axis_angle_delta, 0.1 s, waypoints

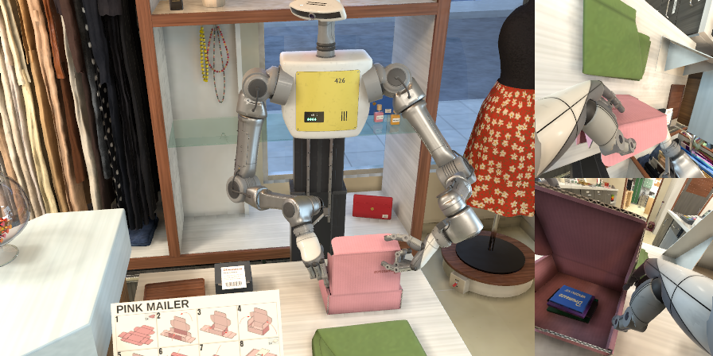R 511 -42 92, -1 34 -94, 100 -1 -2, 36, tips 13 16 134, 16 89 136, 6 47 80, -11 43 72. L 577 128 225, -51 -85 -12, -43 13 89, 37, tips 13 -14 134, 16 -88 135, 7 -47 81, -11 -44 71. Base. Camera 1850 -230 1118, -89 1 -45, 2 100 -3

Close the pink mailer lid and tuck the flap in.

right position: -0.2 0.0 -1.3; rotation: -0.16 0.96 0.21 0.8; gripper: 2.2; thumb: 0.1 0.6 0.0; index: 0.0 -0.4 -0.1; middle: 0.0 0.0 -0.1; ring: 0.0 0.0 0.0
left position: -1.4 -0.2 -0.1; rotation: 0.36 -0.72 -0.60 8.8; gripper: 3.7; thumb: 0.0 0.0 0.0; index: 0.0 0.0 0.0; middle: 0.0 0.0 0.0; ring: 0.0 0.1 0.0
base: 0.0 0.0 0.0
